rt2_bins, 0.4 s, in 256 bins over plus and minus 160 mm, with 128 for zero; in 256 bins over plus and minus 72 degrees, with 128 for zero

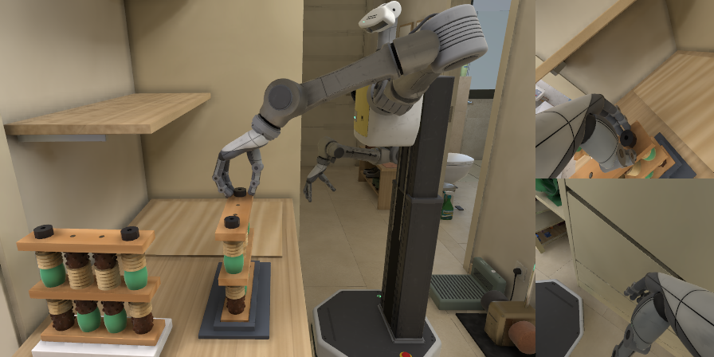R 222 -246 792, -38 0 -93, 93 2 -38, 104, tips 9 -10 133, 25 112 135, 7 113 135, -11 113 131. L 523 577 1118, -2 0 -100, -99 11 2, 33, tips 15 -26 134, 25 -75 135, 6 -76 135, -11 -75 131. Base. Camera 446 1361 1400, 2 -95 -31, -100 -2 -1

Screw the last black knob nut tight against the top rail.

0 128 128 128 128 128 128 0 128 128 128 128 128 128 128 128 128 128 128 128 129 127 128 128 128 190 175 128 128 128 128 128 128 128 128 128 128 128 128 128 128 128
